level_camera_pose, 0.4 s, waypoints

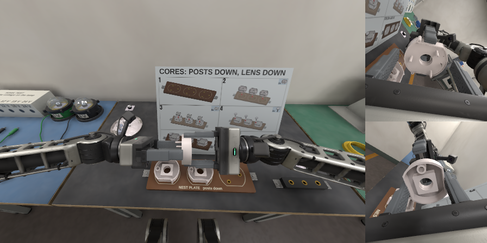R 15 270 164, -100 0 0, 0 -71 70, 60. L -11 268 165, 100 0 0, 0 -71 -71, 93. Base. Head 0 46. Camera 1215, 0 72 70, 100 0 0
R504567291400500500500429570060 L497567291600500500500429429093 B500500500 E500500

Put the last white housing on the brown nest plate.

R511570290403526500484441579050 L477568299597525498510454412093
